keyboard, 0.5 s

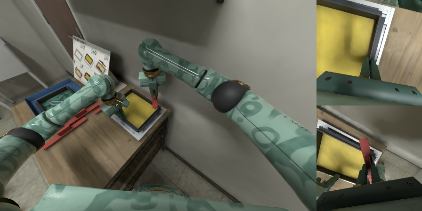R -19 374 381, 5 100 4, 100 -6 4, 11. L -191 471 311, 12 99 -3, -62 5 -78, 4. Base. Camera 523, 0 77 63, 100 0 0

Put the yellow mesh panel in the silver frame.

R> x11 L> d1 f9 s4 k2 x4
